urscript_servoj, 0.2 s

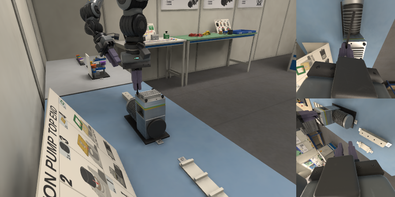R joints 54 86 -93 115 -36 24 115, 299 -292 227, 0 71 -70, 0 -70 -71, 20. L joints 89 -5 -121 86 -59 1 56, 406 -51 194, 0 0 -100, -82 57 0, 4. Torso joints 654. Base. Camera 854 408 434, -67 -61 -42, -66 75 -3
servoj([0.9356, 1.4989, -1.6256, 2.0098, -0.6307, 0.4129, 2.0017]) # right
rq_move(202) # right
servoj([1.5578, -0.0809, -2.1151, 1.5037, -1.0272, 0.0230, 0.9838]) # left
rq_move(243) # left
set_torso([0.654])
set_base([0.000, 0.000, 0.0000])

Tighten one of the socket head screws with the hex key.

servoj([0.9370, 1.5016, -1.6245, 2.0125, -0.6328, 0.4131, 2.0029]) # right
servoj([1.6313, -0.1259, -2.2116, 1.5259, -0.9251, 0.0884, 0.5445]) # left
rq_move(255) # left
set_torso([0.653])
set_base([0.000, 0.000, -0.0003])
